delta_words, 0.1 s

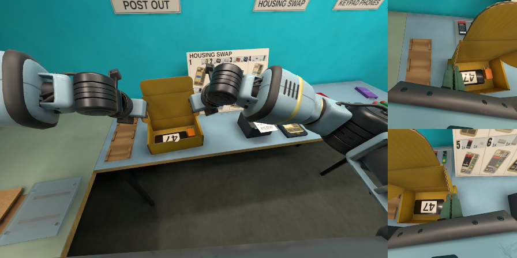R 22 308 398, -23 77 59, 93 -1 38, 2. L -192 306 360, 2 77 64, 100 2 -6, 2. Base. Head -3 47. Camera 1262, 0 73 68, 100 0 0

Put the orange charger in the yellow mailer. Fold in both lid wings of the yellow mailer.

R left 8 down 6 near 7 tipaway 3 cw 8 tipleft 1 close 1 L right 11 down 5 near 3 tipaway 3 ccw 8 tipright 1 close 2 B500500500
